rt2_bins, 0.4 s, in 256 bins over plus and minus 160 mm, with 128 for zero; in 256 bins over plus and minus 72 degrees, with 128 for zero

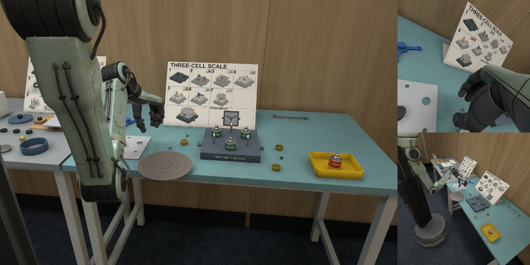R 371 402 957, 5 1 -100, 93 37 5, 37, tips 20 28 148, 31 84 150, 8 84 150, -13 48 80. Base. Camera 19 -536 1405, 47 77 -44, 86 -52 0

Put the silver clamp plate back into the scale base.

0 74 171 110 128 128 128 173 128 128 128 128 128 128 128 128 128 128 128 128 128 128 128
